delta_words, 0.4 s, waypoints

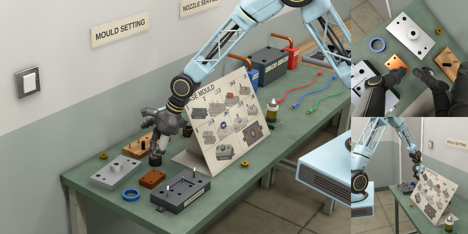R -54 915 1555, -37 93 6, -14 -12 98, 15, tips 0 -20 176, 30 122 159, 0 18 178, -30 122 159. Base. Camera 1023, 1 45 89, 100 -2 0

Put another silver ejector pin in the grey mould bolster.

R left 65 up 2 away 88 tipnear 1 cw 24 tipleft 6 open 1t500500500i500503497m500500500r500503497 B500500500
